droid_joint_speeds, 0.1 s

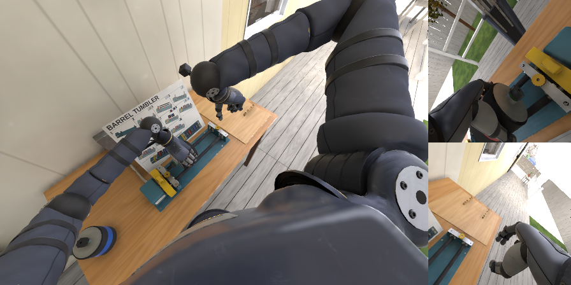R joints 113 41 -115 128 80 -104 151, 427 -226 1163, 0 0 -100, 38 -92 0, 42, tips 15 18 124, 23 75 125, 6 75 125, -10 40 66, -22 39 60. L joints 48 16 -66 86 75 -85 -104, 442 -23 950, 30 -17 -94, 90 38 21, 96, tips 16 12 123, 21 -102 125, 5 -99 126, -12 -100 122, -28 -95 107. Torso joints 858. Base. Camera 113 -29 1554, 47 -22 -85, -43 -90 0

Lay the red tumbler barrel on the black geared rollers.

[0.00, -0.01, 0.01, 0.01, 0.01, -0.01, 0.02, 0.56, 0.000, 0.000, 0.000, 0.000, 0.000, 0.000, 0.000, 0.000, 0.000, 0.000, 0.000, 0.000, 0.000, 0.000, 0.000, -0.07, 0.01, -0.04, -0.05, -0.05, 0.08, -0.07, 0.15, -0.011, 0.011, 0.000, 0.000, -0.010, 0.000, 0.000, 0.000, 0.000, 0.000, 0.000, 0.000, 0.000, 0.000, 0.000, 0.000, 0.000, 0.000, 0.00]
